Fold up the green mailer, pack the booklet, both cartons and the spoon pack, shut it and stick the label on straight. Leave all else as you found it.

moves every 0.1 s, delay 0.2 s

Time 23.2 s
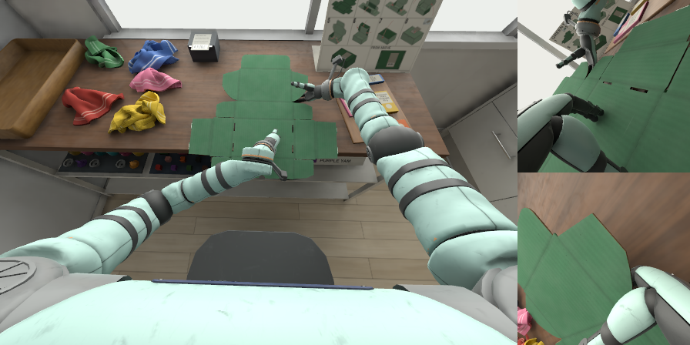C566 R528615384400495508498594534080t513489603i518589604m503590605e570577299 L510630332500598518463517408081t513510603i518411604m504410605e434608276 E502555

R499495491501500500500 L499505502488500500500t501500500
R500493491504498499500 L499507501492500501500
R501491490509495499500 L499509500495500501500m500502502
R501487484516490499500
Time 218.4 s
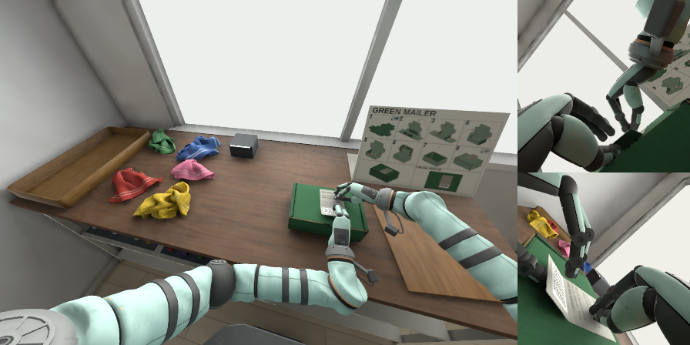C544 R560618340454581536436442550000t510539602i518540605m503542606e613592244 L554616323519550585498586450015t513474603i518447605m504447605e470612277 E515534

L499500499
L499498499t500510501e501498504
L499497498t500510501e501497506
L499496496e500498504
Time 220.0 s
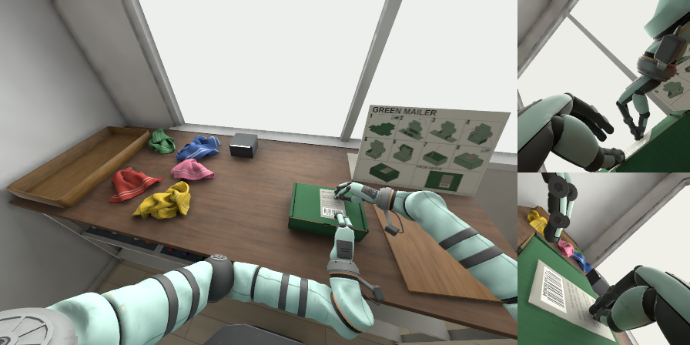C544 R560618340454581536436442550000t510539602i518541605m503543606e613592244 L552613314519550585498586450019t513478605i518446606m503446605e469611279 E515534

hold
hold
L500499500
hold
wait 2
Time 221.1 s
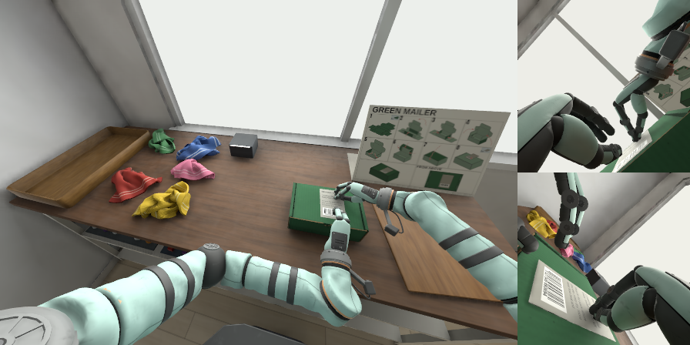C544 R560618340454581536436442551000t510539603i518541605m503542606e613592244 L551612320530558575480581445009t513472604i518452605m503450605e459606292 E515534

R502503509 L507505536499503501500t500496500m500504500
R503503509e496498509 L506510529499501500500t500496500i500504500m500504500
R502503508 L504513519t500496500m500504500
L502514509t500496500i500502500m500502500
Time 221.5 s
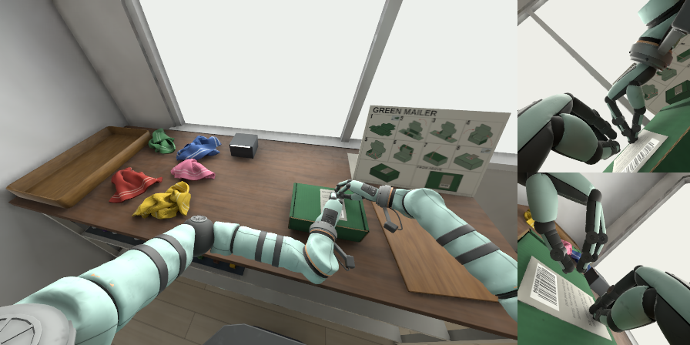C544 R561618343454581536437442551000t511539603i518541605m503542606e612592247 L553614334534562571473579445000t513468604i518456606m503455605e458597300 E515534

L500512502t500495498i500504498
L498507497t501491497i499508497m500503499e501501499
L497504494t501490496i499512496m501505498
L496503489t501494497i499509496m501504498
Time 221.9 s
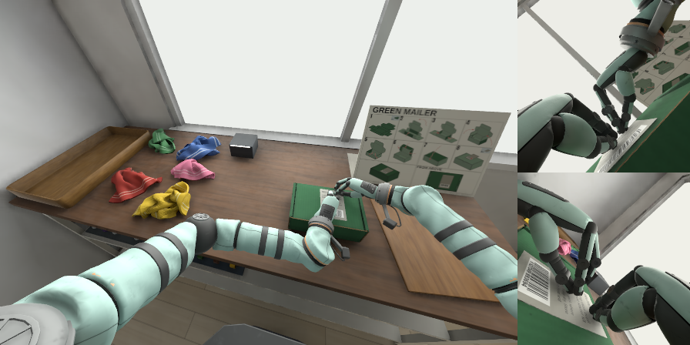C544 R561618345454581536436442551000t511539603i518541605m503542606e612591248 L553618336534561571473579445000t513461603i518456606m503456605e459598300 E515534

L495503484t501502500i500504499m500501499
L495502481i499503499
L495502481t501499499i499507498m500503499
L495502483t501494497i498511496m500505498e498506495
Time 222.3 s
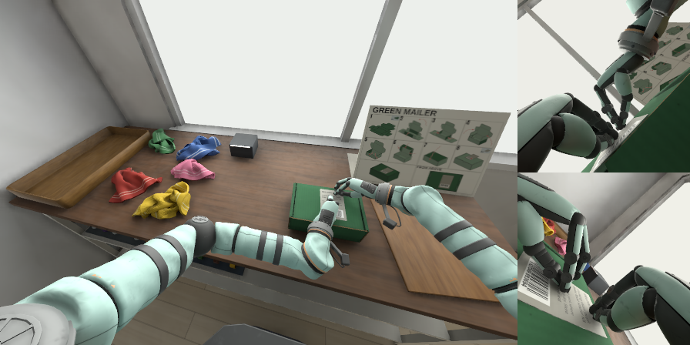C544 R561618344454581536436442551000t511539603i518541605m503542606e612591248 L552619330534561571473579445000t512459602i519456606m503456605e457601297 E515534

L496502485t501494497
L497502488i498509496
R500502501 L497500491t501497499m501503499
R500497501 L498494495t501500500i498505498m501502499
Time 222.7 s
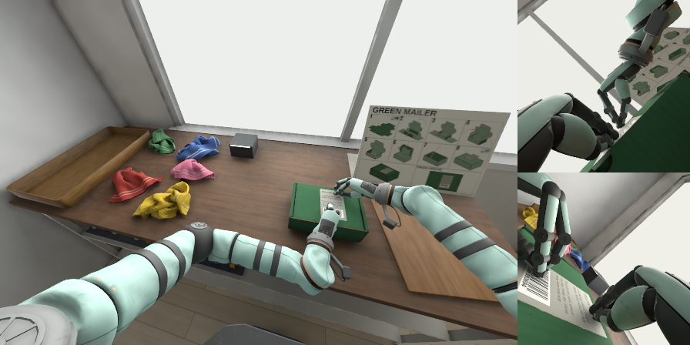C544 R561618344454581536437442551000t511539603i518541605m503542606e612591248 L550620324534562571473579445000t511459601i520459605m503457605e456603295 E515534

R500492501 L499488498t501500500
R499492500t503501500i500497499m501498498 L499490499t502497499i498502499
Rt503503499 L499495498t502495499m500502499
Rt503504499 Lt503493499i499504499m500503499
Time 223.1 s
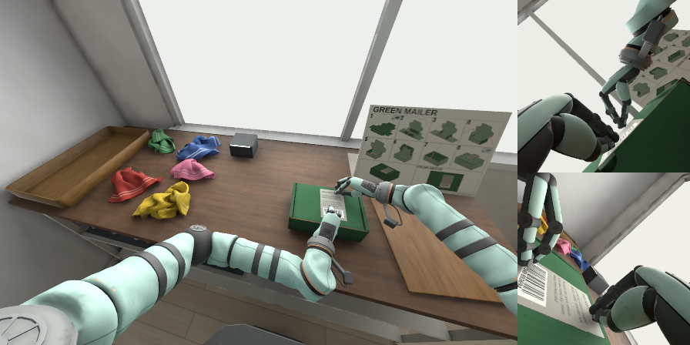C545 R561616344454582536436442551000t510538603i518540605m503541606e612590247 L550617322534562571473578444000t511462602i518461604m503458605e455603294 E515534

R499498499t503505498i499496498m500497498 Lt503492498i499505498
Rt503506498i499495498m500496498 Lt503491497i499506497m501503498
Rt503510496i498492496m500495497 L499499500t503493497i499506497
R499498499t503506498i499494498m501496498 Lt503491496i499508496m501505497
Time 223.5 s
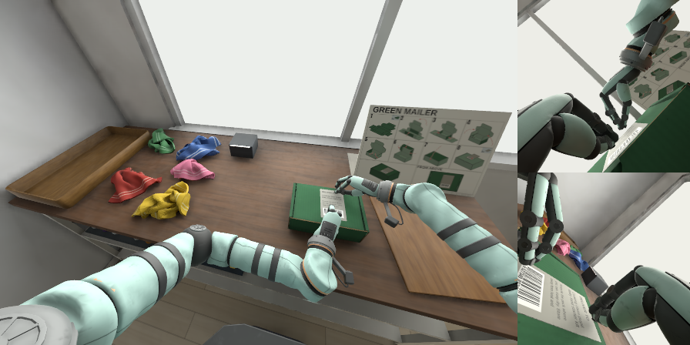C545 R561616344454582536436442551000t511538603i518541605m503542606e612590248 L550616322534562571473579445000t511461603i518459605m503457605e455603294 E515534

R501487498t502502499i500499499m500500499 L497488500t502496498i500503499m500501499
R504470497t502487502i502514503m500508500 L495473500t501512501i501490502m499488501e498492508
R513464493t501473502i502527503m499524501 L487468502t501525502i501474502m499477501e491490511
R525469487t502474501i502527501m499526500 L476473505t501530502i502471501m499474501e479492511
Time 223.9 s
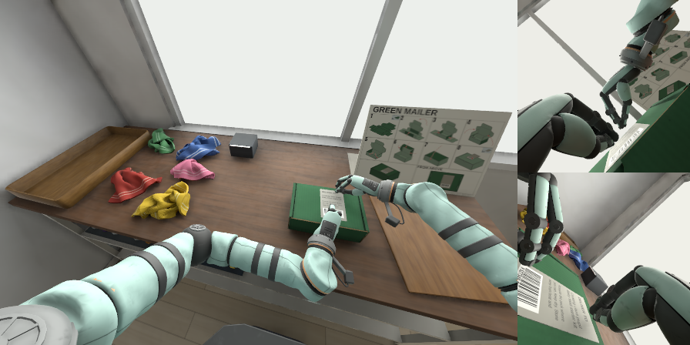C545 R562612344455582536437442551000t510538603i518541605m503543606e615586247 L549613322534562571473579444000t511460602i519458605m504456605e455602296 E515534

R532473484t501479500i500522499m500519500 L469478507t500525501i500479500m500483500e471493510
R534476483i499510497m501509499 L465480508t500514500i498490499m500491499e468492509
R535476483i499506498 L464481509i498497499e466491508
R535476483t501499500i499502499 L464481509m500499499e466489507
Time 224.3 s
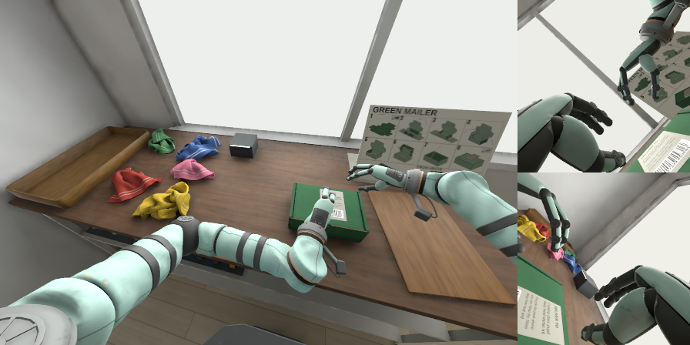C545 R576598338455582536437442551046t512510604i519568607m503569606e622579240 L537601325534562571473579444048t512491604i520430607m503430606e443599300 E515534

R525482487 L464481509t501500500i499500499e465487506
R510492494 L464481508e465485504
L473486506
R499499500 L488493503
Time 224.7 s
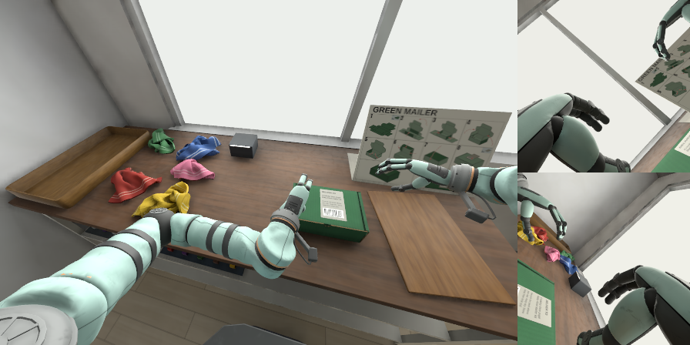C544 R587591333454582536437442551049t513509604i518570606m503570606e626574235 L521593329534562571473579445051t512492604i518430605m503429605e427593303 E515534

L497498500
hold
hold
hold
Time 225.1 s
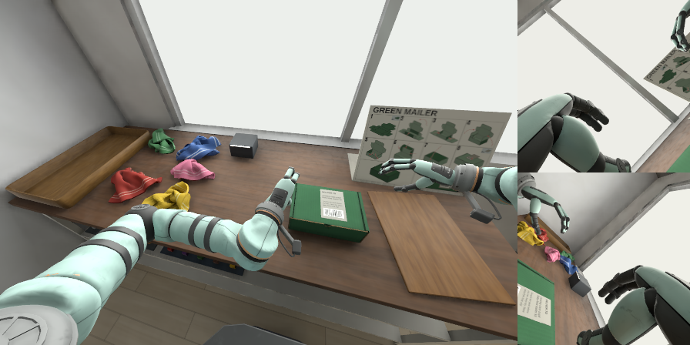C545 R587591333454582536436442551049t513509604i518570606m503570606e626575235 L518591329534562571473579444050t513492604i518429605m503429605e424592303 E515534

hold
R498498499
hold
hold
hold
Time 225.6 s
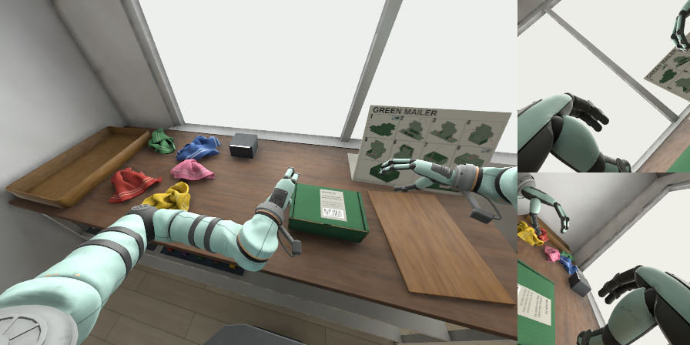C545 R587591333454582536436442551049t513509604i518570606m503570606e626574235 L518591330534562571473579444050t513492604i518429605m503429605e424592303 E515534

hold
hold
hold
hold
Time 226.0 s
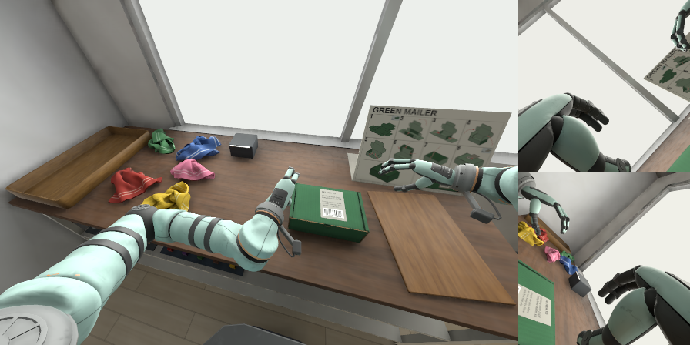C544 R587591333454582536436442551049t513509604i518570606m503570606e626574235 L518591330534562571473579444050t513492604i518429605m503429605e424592303 E515534

hold
hold
hold
hold
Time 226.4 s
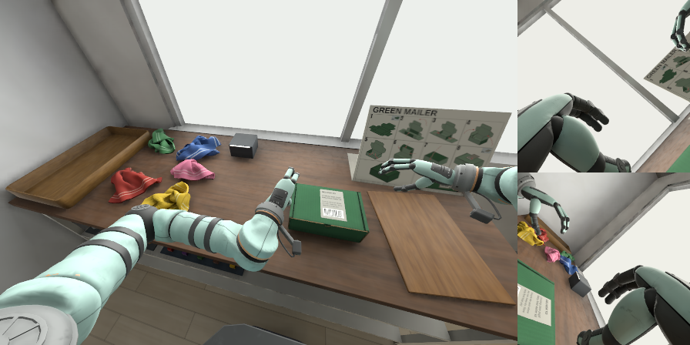C544 R587591333454582536436442551049t513509604i518570606m503570606e626574235 L518591330534562571473579444050t513492604i518429605m503429605e424592303 E515534

done
